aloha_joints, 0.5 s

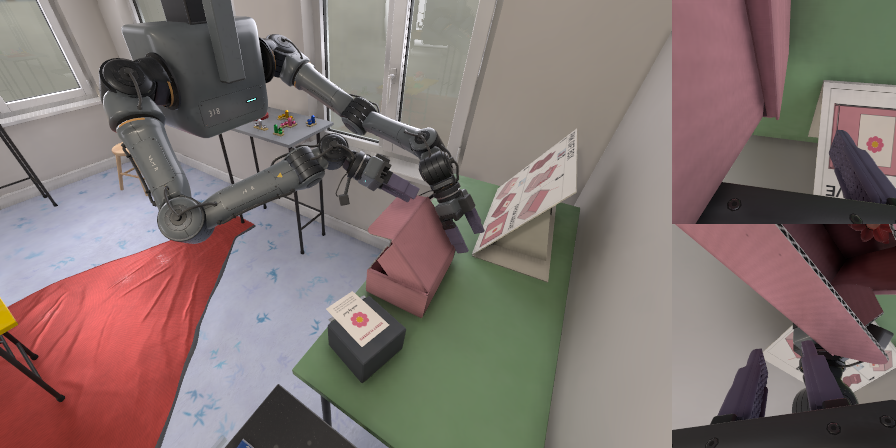R joints 45 18 -57 101 -4 -60 6, 643 36 1025, 86 30 -40, -50 54 -67, 35. L joints 58 11 -43 47 -36 -46 63, 790 133 888, 63 -7 -78, 11 99 0, 94. Torso joints 396. Base. Camera 871 -564 1420, -47 63 -62, 81 59 -2
[1.020, 0.185, -0.742, 0.823, -0.623, -0.810, 1.104, 1.00, 0.778, 0.319, -0.989, 1.764, -0.069, -1.048, 0.097, 0.37, 0.396, 0.000, 0.000, 0.000]

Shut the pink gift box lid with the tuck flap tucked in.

[1.020, 0.185, -0.742, 0.823, -0.624, -0.810, 1.104, 1.00, 0.802, 0.217, -0.839, 1.709, -0.498, -1.115, 0.002, 0.52, 0.396, 0.000, 0.000, 0.000]
